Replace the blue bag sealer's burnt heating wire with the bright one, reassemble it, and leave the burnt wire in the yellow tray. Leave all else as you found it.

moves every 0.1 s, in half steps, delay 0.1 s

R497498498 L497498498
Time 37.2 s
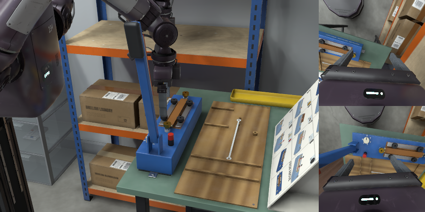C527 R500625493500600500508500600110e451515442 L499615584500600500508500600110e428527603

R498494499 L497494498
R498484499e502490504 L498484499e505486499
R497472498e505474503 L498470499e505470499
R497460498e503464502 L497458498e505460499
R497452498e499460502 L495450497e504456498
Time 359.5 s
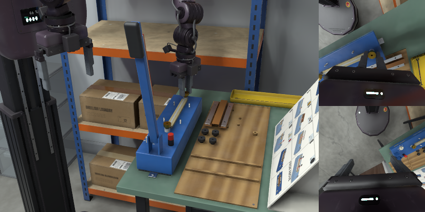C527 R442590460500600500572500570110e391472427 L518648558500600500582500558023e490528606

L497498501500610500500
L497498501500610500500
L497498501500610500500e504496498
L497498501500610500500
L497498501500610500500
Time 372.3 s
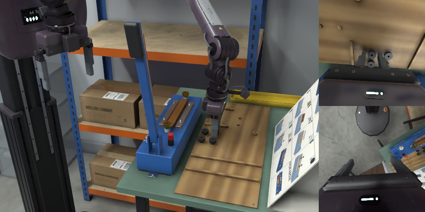C527 R442590460500600500572500570110e391472427 L541666518500600500470500405034e519551573

hold
hold
hold
hold
hold
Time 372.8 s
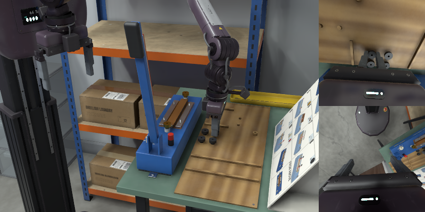C527 R442590460500600500572500570110e391472427 L541666518500600500470500405022e519551573

hold
L497476501498498499500
L497454501498488499500
L498444499500450500500
L497440501502410501500
L497440501502394501500
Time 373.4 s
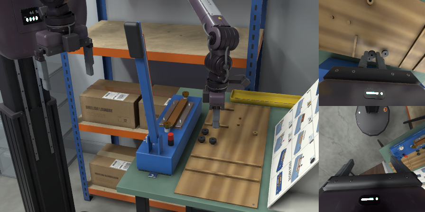C527 R442590461500600500572500570110e391472427 L541656518500600499497499400022e518548577

L497440501500390500500
L493446505500388500500
L486454513502388501500
L479466525502388501500
L472478532500388500500
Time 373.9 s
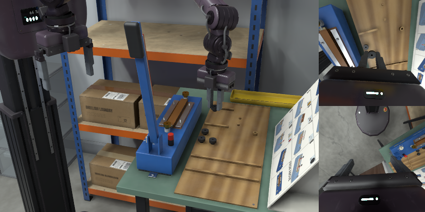C527 R442590460500600500572500570110e391472427 L539642520500600500586500449022e516543582

L464490539500388500500
L459496546500388500500
L459498546500388500500
L459500546500388500500e468478535
Re500502500 L457500547500388500500e464480534
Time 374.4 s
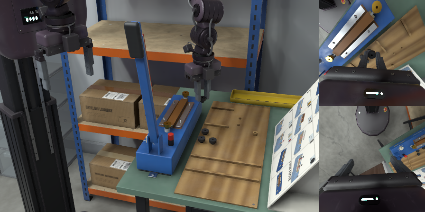C527 R442590461500600500572500570110e391472427 L530640532500600500585500553022e508535592

L458498545500388500500
L466506538498388499500
L473520531499396502500
L485524514499422502500
L495526504500452500500
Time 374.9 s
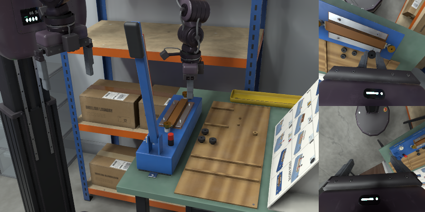C527 R442590461500600500572500570110e391472427 L521643543499600500499500600022e500530599

L497516501501478498500
L497504501500494500500
hold
hold
hold
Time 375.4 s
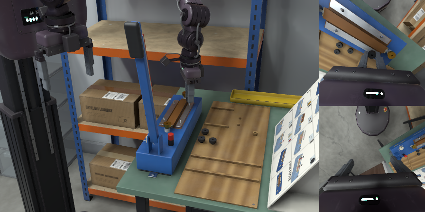C527 R442590460500600500572500570110e391472427 L521646543499600500484500599022e501531598

L498500499
L498504499
L496506500
L496506500
L497504501
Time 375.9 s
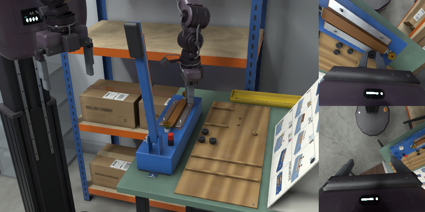C527 R442590460500600500572500570110e391472427 L521647543499600500484500599022e502531598

L497504501501498498500
L498506499
hold
hold
L497502501500550500500
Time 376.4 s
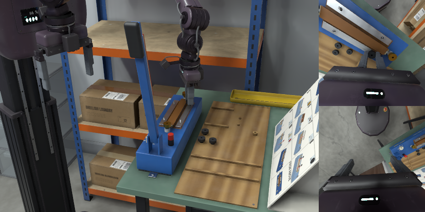C527 R442590460500600500572500570110e391472427 L521649543500600500483500599022e503532597

L497502501500600500500
L497502501500616500500
L497502501500618500500
L497502501500618500500
L497502501500618500500e503506499
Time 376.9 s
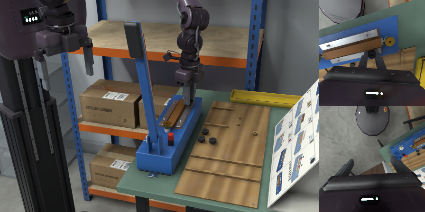C527 R442590460500600500572500570110e391472427 L521649543500600500569500572022e503531597

L497502501500618500500
L497502501500618500500
L497502501500618500500
L497502501500616500500
L497502501500618500500
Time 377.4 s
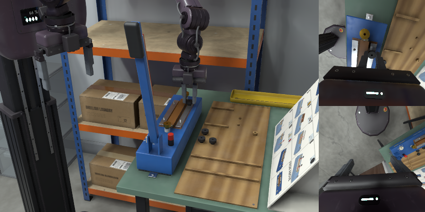C527 R442590460500600500572500570110e391472427 L521649543500600500595500469022e503531597

L497502501500618500500
L497502501501618498500e503506499
L497502501501618498500
L497502501500618500500
L497502501500618500500
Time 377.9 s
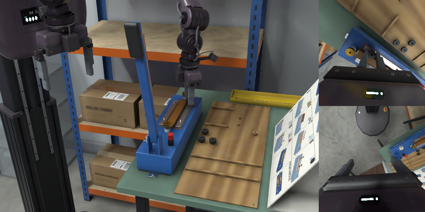C527 R442590460500600500572500570110e391472427 L521649543500600500513500401022e503531597

L497502501500618500500
L497502501500618500500
L497502501500618500500
L497502501500616500500
L497502501500618500500e499504502
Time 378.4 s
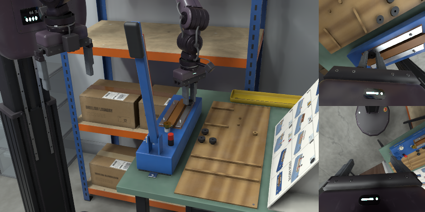C527 R442590460500600500572500570110e391472427 L521649543500600500416500445022e504530596

L497502501500618500500
L497502501500618500500
L497502501500614500511
L497502501500594500500
L497502501500566500500
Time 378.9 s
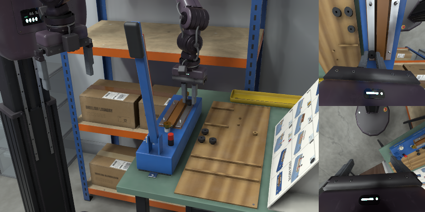C527 R442590460500600500572500570110e390472427 L521649543500600500413500549022e504530596

L497500501500512500500
L497500501500458500500
L498498499500418500500
L497498498500394500500
L497498498500386500500
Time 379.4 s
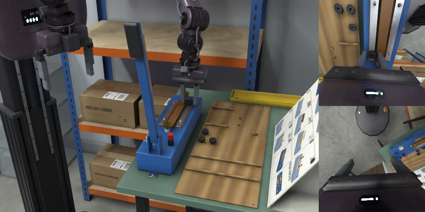C527 R442590461500600500572500570110e390472427 L521649543500600500403500524033e504530596

L497498501500386500500e498508503
L497498501500384500500
L498498499501384498500
L497498501501384498500
L497498501500384500500
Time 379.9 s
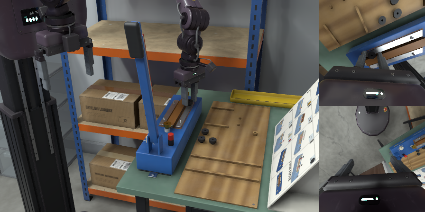C527 R442590461500600500572500570110e391472427 L521649543500600500436500423033e503531597

L497498501500384500500
L497498501500384500500
L497498501500384500500
L497498501500384500500
L498498499500384500500
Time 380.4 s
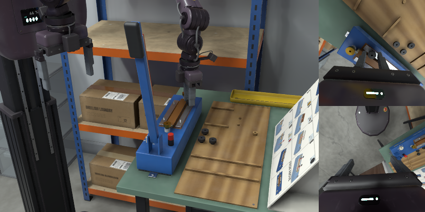C527 R442590460500600500572500570110e391472427 L521649543500600500542500409033e503530597

L498498499500386500500e498508503
L497498501500384500500
L497498501500384500500
L496498500502384501500
L498498499500384500500
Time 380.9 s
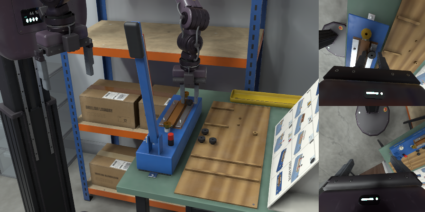C527 R442590461500600500572500570110e391472427 L521649543500600500600500497033e503531597

L498498499500384500500
L497498501500384500500
L497498501500384500500
L497498501500384500480
L497498501500384500500e498506503
